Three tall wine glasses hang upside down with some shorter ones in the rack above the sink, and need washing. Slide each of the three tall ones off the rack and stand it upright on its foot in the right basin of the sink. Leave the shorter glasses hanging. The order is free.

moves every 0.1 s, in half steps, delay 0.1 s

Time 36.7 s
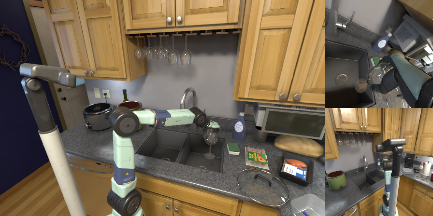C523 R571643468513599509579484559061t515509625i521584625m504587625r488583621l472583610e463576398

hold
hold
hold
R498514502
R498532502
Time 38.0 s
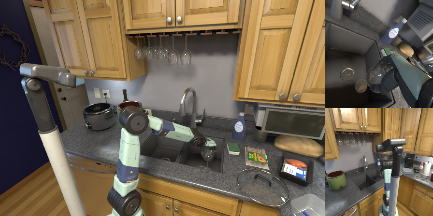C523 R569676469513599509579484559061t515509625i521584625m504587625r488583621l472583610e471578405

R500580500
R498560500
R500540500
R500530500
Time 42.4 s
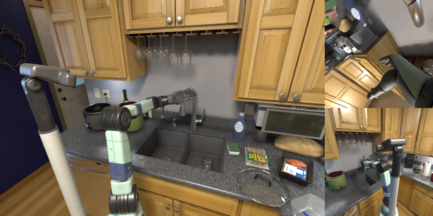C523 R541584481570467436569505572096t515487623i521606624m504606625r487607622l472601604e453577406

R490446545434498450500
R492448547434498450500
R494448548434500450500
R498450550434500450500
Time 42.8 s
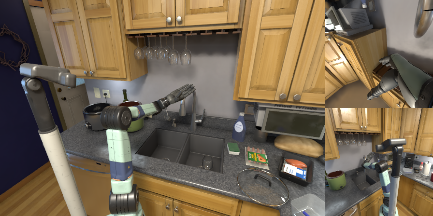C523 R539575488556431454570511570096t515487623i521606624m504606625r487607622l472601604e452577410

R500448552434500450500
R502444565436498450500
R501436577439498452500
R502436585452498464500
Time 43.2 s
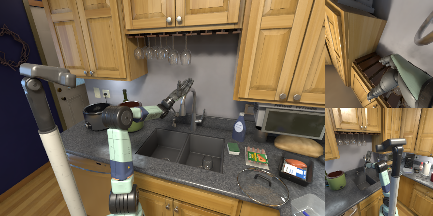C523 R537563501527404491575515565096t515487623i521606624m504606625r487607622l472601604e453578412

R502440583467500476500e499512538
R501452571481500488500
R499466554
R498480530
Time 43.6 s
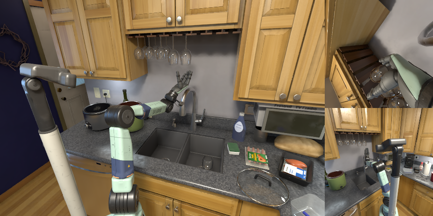C523 R537553515512401509577515562096t515487623i521606624m504606625r487607622l472601604e454580418

hold
hold
hold
R506500513
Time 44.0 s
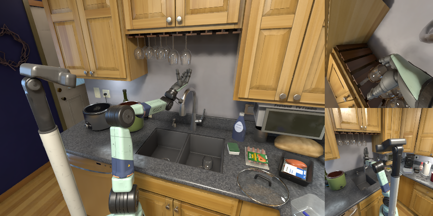C523 R536552518512401510577516562096t515487623i521606624m504606625r487607622l472601604e454581420

R513498528
R522496549
R529490560500498500500
R530480564
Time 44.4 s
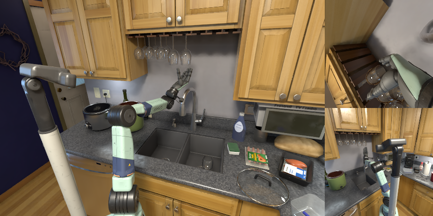C523 R539551523512401510577516562096t515487623i521606624m504606625r487607622l472601604e454582425

R525470556
R516458536
R508452517500500500500
R501448504
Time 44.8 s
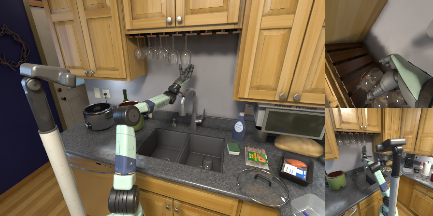C523 R542546532512401510577516562096t515487623i521606624m504606625r487607622l472601604e458587434

R500448500
R498454500
R500462498
R500476500
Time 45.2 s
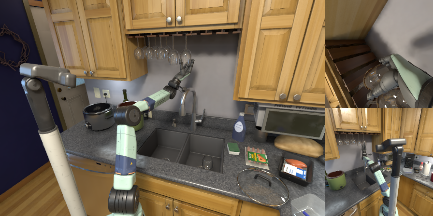C523 R542537532512401510577516562096t515487623i521606624m504606625r487607622l472601604e458587434

hold
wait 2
Rt500506501i500495501m500494500r500494500l500494503
Rt500512501i500488501m500488500r500488500l500489505
Rt500514501i500486501m500488500r500488500l500489504
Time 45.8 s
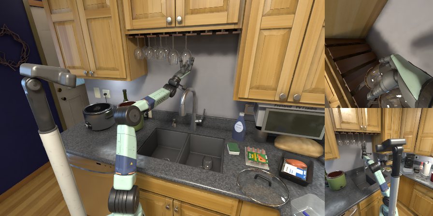C523 R543535532512401510577516562096t515489623i521605625m504605625r487605622l472600605e459587434

Rt500513500i500488500m500488500r500488500l500489502
Rt500513500i500489500m500488500r500488500l500494501
Rt499500500i500489500m500488500r500488500l500495500
Rt500502500i500501500m500501500r500495500l500501500
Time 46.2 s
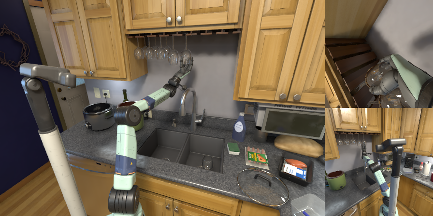C523 R542535532512401510577516562068t515505624i521588625m504589625r487589622l472585609e459587434

Rt500513500i500497500m500502500
Rt502527498i500494500m500499499
Rt502530496i499486499m500494499
R500498500t502526496i499485499r500495500
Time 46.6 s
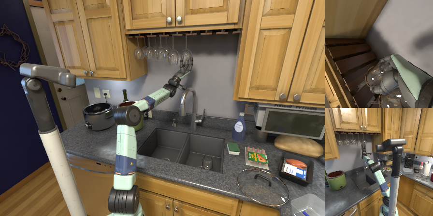C523 R542535532512401510577516562064t515508624i521588625m504587625r487584622l472586609e459587434

R500494498t501527496i499481499m501490499l500497500
R497488492
R491486475r501495499
R483490458t501528496l500499500
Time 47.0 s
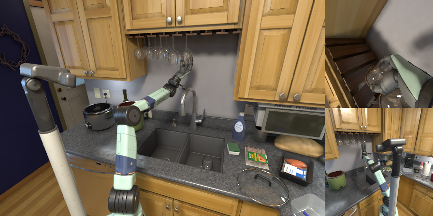C523 R542535532512401510576516562062t516510624i522587626m504587625r487583622l472584609e459587433

R477494443
R472496432
R470496430
R469498426
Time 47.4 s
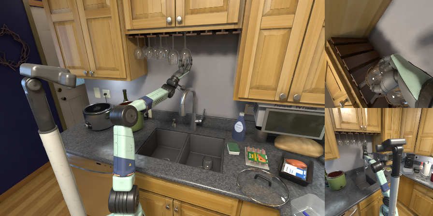C523 R539533523512401510576516562062t516509625i522586626m504586625r487582621l472583609e456582424

R468502419
R463512409504500502500
R466540401517502512500
R470566402533502524500
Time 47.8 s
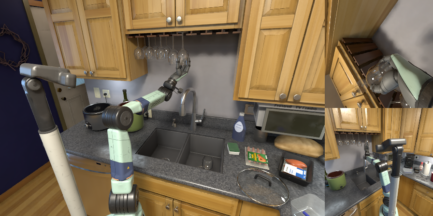C523 R534534509513401510576516563062t516509625i522586626m504586625r487582621l472583609e453577408

R480586421550506536500
R487588442559508544500t500529495r501496500
R494584465565512546500
R499578474567514547500
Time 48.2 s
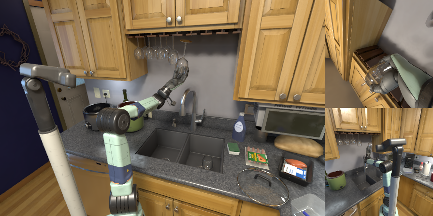C523 R530546494530406487575515564062t516509625i522586626m504586625r487582621l472583609e453575399

R502576484567516545500
R504576486569518545500
R507576489569518543500
R509574489570518541500e494518562
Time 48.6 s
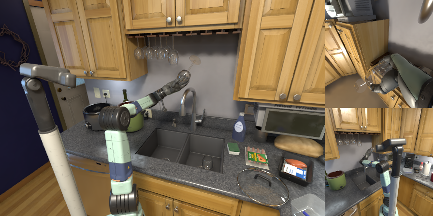C523 R531560488551429451577511563062t516509625i522586626m504586625r487582621l472583609e451577409

R509572489570514537500
R509572489572512537500
R509570489572508535500
R511572489572506535500
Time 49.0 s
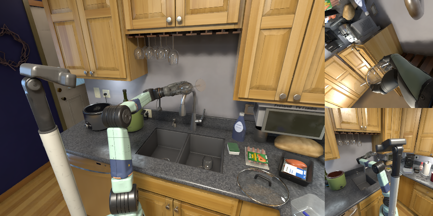C523 R533575485557469424581505559062t516509625i522586626m504586625r487582621l472583609e451580418

R512570487572502535500
R512572485572500535500
R512570485572494535500
R512572487572492535500
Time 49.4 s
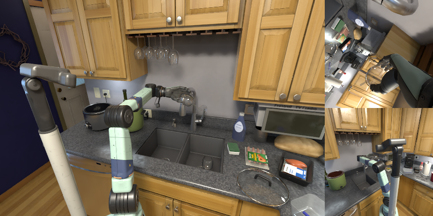C523 R535589482557516420582498558062t516509625i522586626m504586625r487582621l472583609e453579417

R514572486572488537500
R514572486572488539500
R514572486570486539500
R514574488570486541500t498529495i498483498
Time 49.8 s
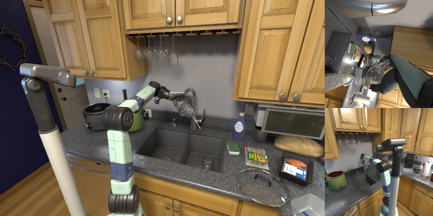C523 R538604481553559439579491560062t516509625i522586626m504586625r487582621l472583609e455576405

R516576488568486541500
R518578486567488543500
R520588488565490544500
R524598489563492542500
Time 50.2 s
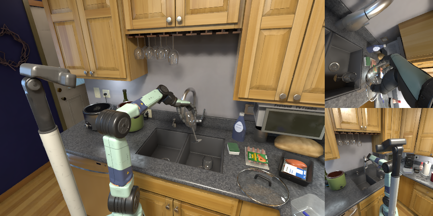C523 R540618480537589473577486562062t515509624i522586625m504586625r487582622l472583609e455575391

R523602493552496535500
R521598495539498525500
R516580498522500515500
R512560499t501529495
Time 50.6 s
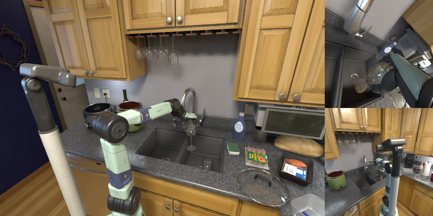C523 R542636480516599505579484560062t514509624i522586625m504586625r487583622l472583609e454574386

R506534501504500502500
hold
hold
hold
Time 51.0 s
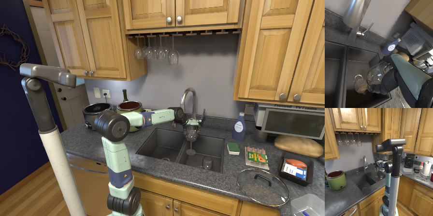C523 R544644481513599510579484559062t515509624i522586625m504586625r487583622l472583609e454574388

hold
R500514500
R500534500
R498562498t502529495r502495500
R496582498
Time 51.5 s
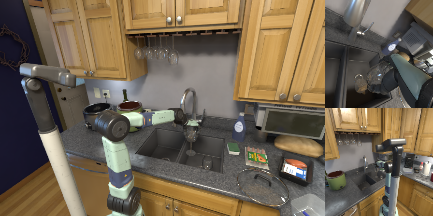C523 R544645481513599510579484559062t515509624i522586625m504586625r487583622l472583609e455574389

R497604496498500500500
R496620498
R496630498498500498500
R496632498
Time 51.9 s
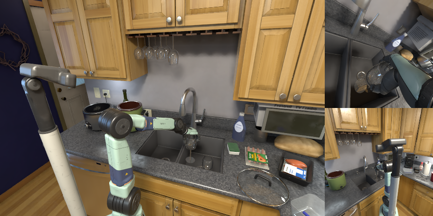C523 R543662480513599509579485559062t516509624i522586625m504586625r488582622l472583609e457575394

R498622500
R500606500
R500582500
R498560500
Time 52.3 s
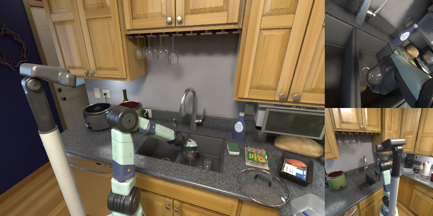C523 R543682480514599509579484559062t516509624i522586625m504586625r488582622l472583609e460577408

R500540498
R500530500
R500524498
R500520500
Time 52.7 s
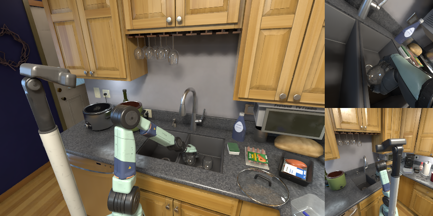C523 R543693480514599509579484559062t516509624i522586625m504586625r488582622l472583609e460580417

R500512500
hold
R500508500
hold
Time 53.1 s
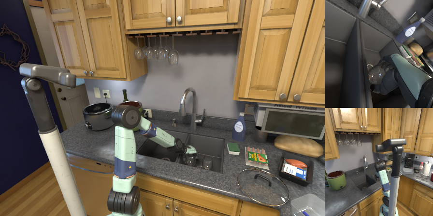C523 R543695480514599509579484559062t516509624i522586625m504586625r488582622l472583609e460580419

hold
Rt500515499i499492500m500496500r500498500
Rt500501500i500500501m500499500r500500501
R500506498t500498500i500502500m500502500r500502500l500502500
R500504498t500496500i500504500m500504500r501504500l501502500
R500500498t500489500i500510500m500511500r501511500l500510499
R500496500t500478497i499518498m500520500r500525499l500517494
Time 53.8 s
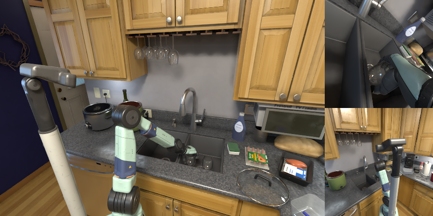C523 R543695480514599509579484559069t516505624i522590625m504589625r488586622l473585609e461580419

R500482500t500483498i499513499m500516500r500520499
R500470500t500491499i499507499m500508500
R500454500i500502500r500501500l499507497
R500440502t500502501l499506497
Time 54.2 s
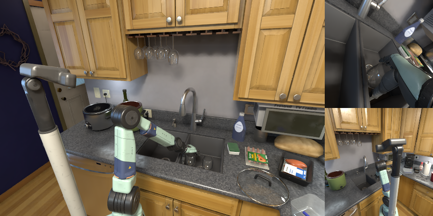C523 R543692480514599509579484559096t515486622i521605624m504606625r488607621l473598606e460580417

R500416500l499506497
R500394500e482480417
R496368503
R489354511496498500500
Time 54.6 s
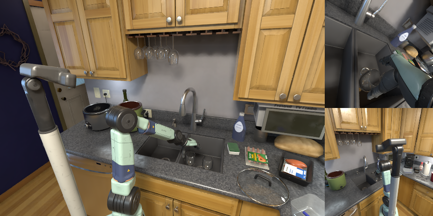C523 R543677480514599509579484559096t516488623i521605625m504606626r488607622l472604602e459576405

R480344518483498490500
R475346525468498478500
R470364529452498466500
R472384529443498457500
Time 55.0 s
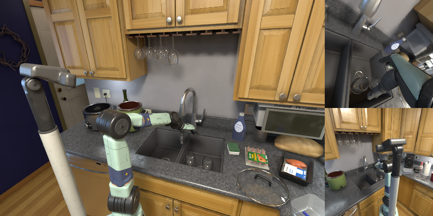C523 R540654482519598501578485561096t516488623i521605625m504606626r488607622l472604602e455575392

R472404529437496452500
R472414529436496450500
R473422527434496450500
R473424527434496450500
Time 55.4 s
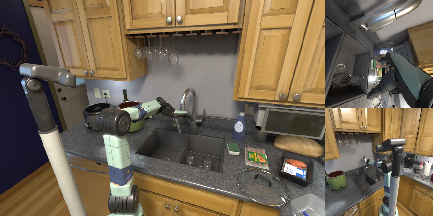C523 R536633486548581466572487569096t516488623i521605625m504606626r488607622l472604602e454575396

R473428527434496450500
R475428527436496450500
R475430527436496448500
R475430525436496448500e477514554
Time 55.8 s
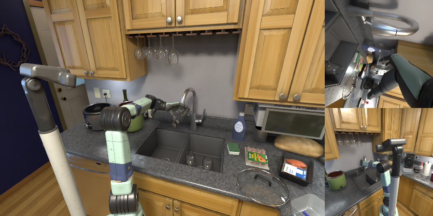C523 R532619489568545443567493574096t516488623i521605625m504606626r488607622l472604602e453576406

R475432527436496448500
R477434525436496448500
R480434528436496446500
R480434528436496446500
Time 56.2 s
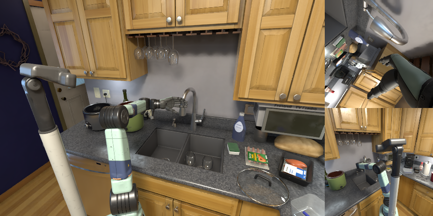C523 R528605493577499436564500577096t516488623i521605625m504606626r488607622l472604602e449579414

R482434530438496446500
R482434530438496446500
R486434531438496446500
R488434533438496444500
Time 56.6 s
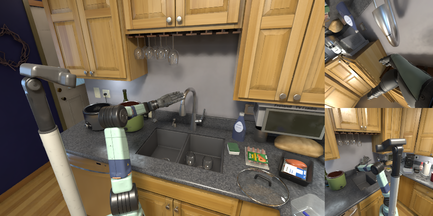C523 R525591499570452447563507577096t516488623i521605625m504606626r488607622l472604602e447580418

R488434535440496444500
R489434537440494444500
R491432537440496444500
R493430539440496444500
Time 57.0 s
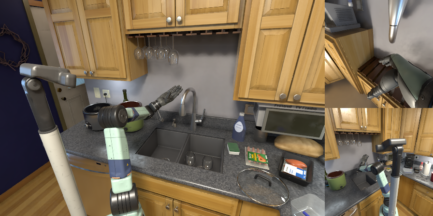C523 R522578506549417472564513575096t516488623i521605625m504606626r488607622l472604602e446580418

R490418551442496445500
R488410561446496447500
R488408567458496461500e500500502
R490416565473498475500
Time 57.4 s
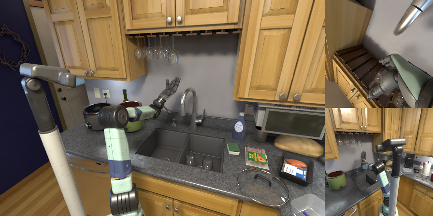C523 R519563516519402503568515572096t516488623i521605625m504606626r488607622l472604602e447579416

R489434555487498488500
R493454541
R497474524
hold
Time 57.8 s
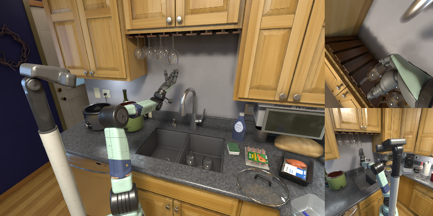C523 R517553525511401511568515571096t516488623i521605625m504606626r488607622l472604602e447580419

hold
hold
R507500511
R513498526
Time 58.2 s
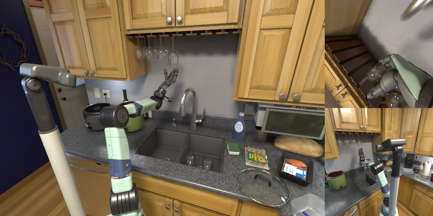C523 R517552526511401511568516571096t516488623i521605625m504606626r488607622l472604602e447581420

R522496547
R527490558
R529480560
R526468552
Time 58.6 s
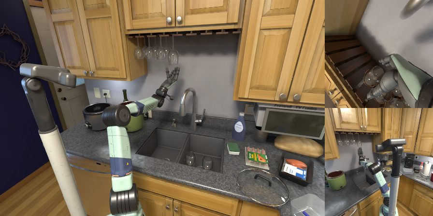C523 R520551534511401511568515571096t516488623i521605625m504606626r488607622l472604602e447584427

R516458532
R508454515
R502450502
R500450500498500500500
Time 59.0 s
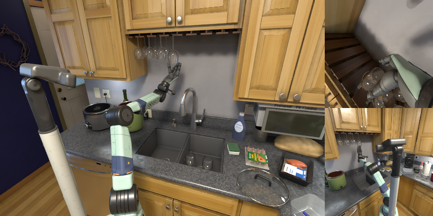C523 R523544540511401511568515571096t516488623i521605625m504606626r488607622l472604602e449587433

R500454500
R500462500
R500478500
hold
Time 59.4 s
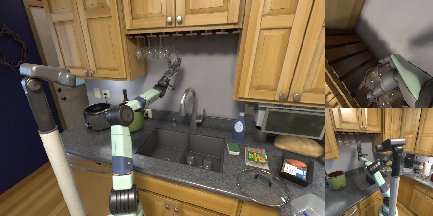C523 R523536540511401511568516571096t516488623i521605625m504606626r488607622l472604602e450587433

R500498500
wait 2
Rt499516502i500488501m500488500r500488500l500491505
hold
Rt500514501i500488500m500489500r500490499l501491504
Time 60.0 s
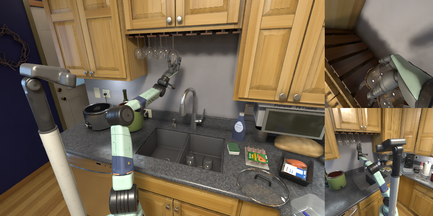C523 R523535540511401511568516571096t516488623i521604625m504606626r488606622l472604602e450587433

Rt500508499i500491499m500489499r500489500l501490503
Rt500494500i500489500m500488500r500489500l500491502
Rt500492500i500489500m500488500r500488500l500491501
Rt500506500i500499500m500501500r500495500l500496501
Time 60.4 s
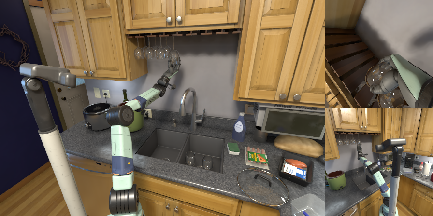C523 R523535540511401511568516571067t515504625i521586625m504587625r488588622l473589609e450586433

Rt501522499i500497500m500502500
Rt501532497i500492499m500500499
Rt501528497i499484499m500493499
R500498500t501526496i499481498m500491498r500496499l500499500
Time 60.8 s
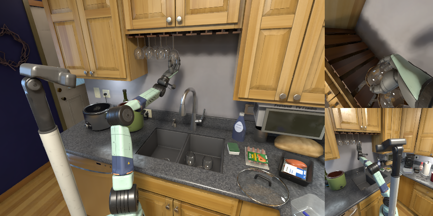C523 R523535540511401511568516571064t515507625i521586625m504587625r488583622l472585610e450586433

R499492496t501526496m500490499
R494488485l500499500
R486488466r500496500
R478490447
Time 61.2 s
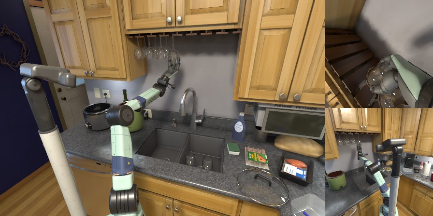C523 R523535539511401512568516571063t515507624i521585625m504585625r488582621l473584610e450586432

R474494434
R471496428
R471498426
R470502420
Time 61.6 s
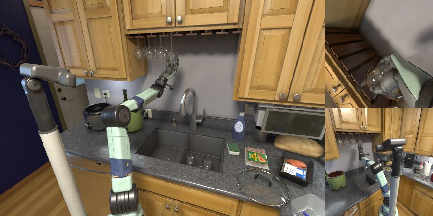C523 R519533529511401512568516571063t515507624i521584625m503585625r487581621l473584610e448581420

R469508408502500500500
R480528397509500507500
R501558391520502519500
R524586404534502532500
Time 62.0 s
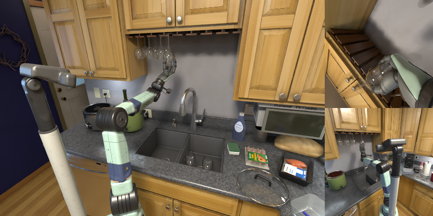C523 R514535513512401511568516571063t515507624i521584625m503585625r487581621l473584610e450576403

R540598422547504544500
R547596445554504553500
R551590460559506558500
R552584470561506558500
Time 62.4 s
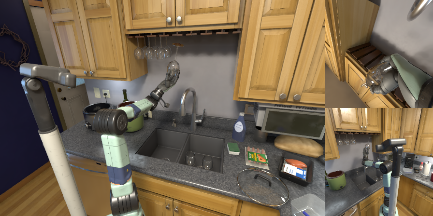C523 R520550498534407488565515574063t515507624i521584625m503585625r487581621l473584610e451575397

R551582476561506558500e485510553
R553580480562504556500
R553578480562504556500
R557576483562504556500
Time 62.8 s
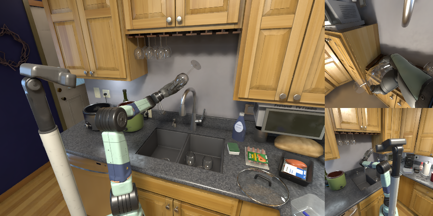C523 R530566492562433458563511577063t515507624i521584625m503585625r487581621l473584610e449576405

R556574485562504556500
R558574489562504554500t499528497m501492499
R560574491562504554500
R561574495562504554500
